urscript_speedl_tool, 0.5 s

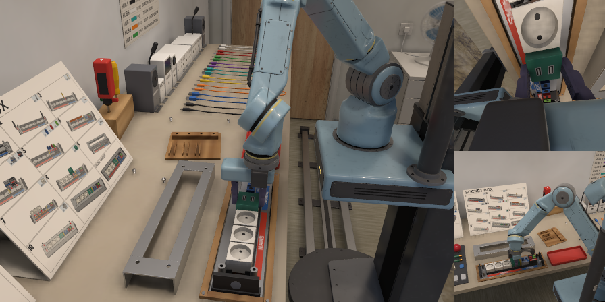R 71 501 669, 0 100 0, -99 0 15, 44. Base. Camera 1405, 0 50 87, 100 -1 0

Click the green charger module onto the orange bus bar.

speedl(in_tool([0.003, -0.002, 0.008, 0.00, 0.00, 0.00]), a=5)
rq_move(132)
set_base([0.000, 0.000, 0.000])
